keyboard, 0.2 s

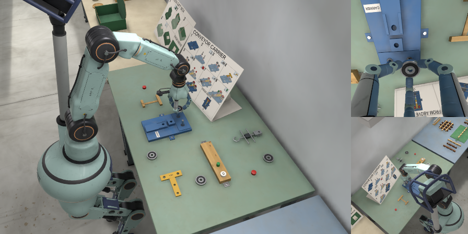R 13 1029 1058, -1 100 0, 25 0 97, 39, tips 0 -26 145, 25 13 145, -25 14 145. Base. Camera 1105, 0 72 70, 100 0 0

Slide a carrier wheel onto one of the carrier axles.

> f3 s1 x15
